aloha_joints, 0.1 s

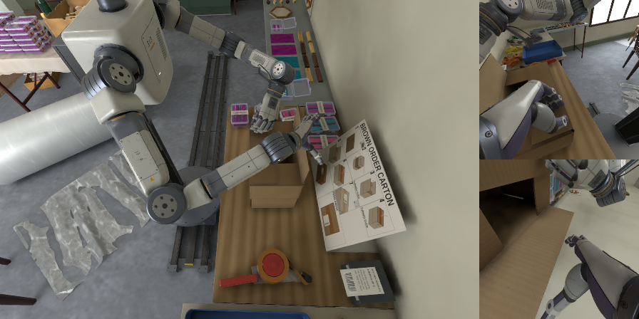R joints 33 47 -34 98 74 -35 -91, 661 -222 1099, 87 0 -49, 0 100 0, 96, tips 15 -36 106, 21 129 107, 4 130 108, -13 131 105, -31 125 83. L joints 54 12 -63 77 95 -81 -28, 440 -70 1028, -50 0 -87, 0 100 0, 20, tips 15 -29 124, 21 -64 126, 4 -64 125, -12 -64 121, -30 -67 109. Torso joints 853. Base. Camera 433 -711 1719, -5 56 -82, 100 3 -5
[0.941, 0.217, -1.092, 1.339, 1.657, -1.413, -0.485, 0.21, 0.015, -0.029, 0.124, 0.021, -0.064, 0.126, 0.004, -0.064, 0.125, -0.012, -0.064, 0.121, -0.030, -0.067, 0.109, 0.577, 0.821, -0.602, 1.706, 1.299, -0.614, -1.588, 1.00, 0.015, -0.036, 0.106, 0.021, 0.129, 0.107, 0.004, 0.130, 0.108, -0.013, 0.131, 0.105, -0.031, 0.125, 0.083, 0.853, 0.000, 0.000, 0.000]

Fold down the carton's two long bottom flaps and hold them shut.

[0.938, 0.216, -1.098, 1.329, 1.652, -1.417, -0.486, 0.21, 0.015, -0.029, 0.124, 0.020, -0.065, 0.126, 0.004, -0.064, 0.125, -0.013, -0.066, 0.123, -0.028, -0.067, 0.109, 0.509, 0.844, -0.595, 1.752, 1.271, -0.556, -1.589, 1.00, 0.015, -0.037, 0.106, 0.021, 0.129, 0.107, 0.004, 0.130, 0.108, -0.013, 0.131, 0.105, -0.030, 0.125, 0.083, 0.853, 0.000, 0.000, 0.000]
